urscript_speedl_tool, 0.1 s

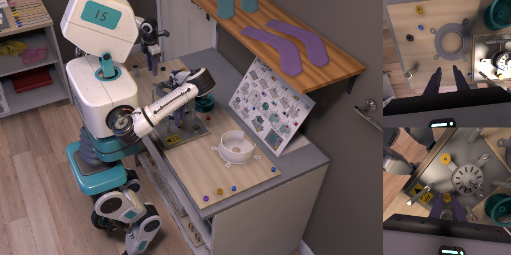R -52 1282 1386, 0 100 0, 47 0 88, 25. L -194 1196 1678, 0 100 0, 51 0 -86, 37. Base. Camera 2142, 0 69 72, 100 0 0

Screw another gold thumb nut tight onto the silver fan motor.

speedl(in_tool([0.000, 0.000, 0.000, 0.00, 0.00, 0.00]), a=5) # right
rq_move(162) # right
speedl(in_tool([0.000, 0.000, 0.000, 0.00, 0.00, 0.00]), a=5) # left
rq_move(182) # left
set_base([0.000, 0.000, 0.00])
